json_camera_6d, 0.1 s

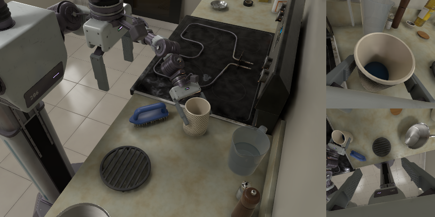R -107 -90 624, 0 68 73, -40 67 -63, 104. L 133 32 1027, 42 89 -17, -88 35 -33, 93. Camera 853, 0 -68 -73
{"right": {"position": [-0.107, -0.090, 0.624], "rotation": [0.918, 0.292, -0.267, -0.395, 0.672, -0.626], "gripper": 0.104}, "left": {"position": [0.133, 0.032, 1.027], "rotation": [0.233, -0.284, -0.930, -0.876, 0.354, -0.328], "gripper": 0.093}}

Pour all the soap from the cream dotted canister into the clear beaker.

{"right": {"position": [-0.108, -0.090, 0.624], "rotation": [0.918, 0.291, -0.268, -0.396, 0.673, -0.625], "gripper": 0.104}, "left": {"position": [0.133, 0.029, 1.024], "rotation": [0.233, -0.285, -0.930, -0.876, 0.353, -0.328], "gripper": 0.080}}
